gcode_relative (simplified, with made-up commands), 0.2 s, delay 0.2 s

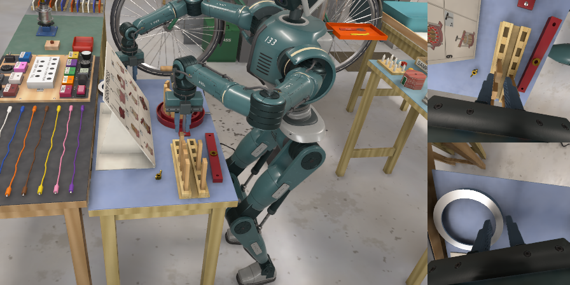R 564 -340 45, 0 0 -100, -95 -32 0, 28. L 420 199 152, 0 0 -100, -100 2 0, 21. Base. Camera 598 1236 872, -22 -78 -59, -98 20 9

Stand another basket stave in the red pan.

T2 G91 G1 X0.4 Y-0.7 Z-10.0
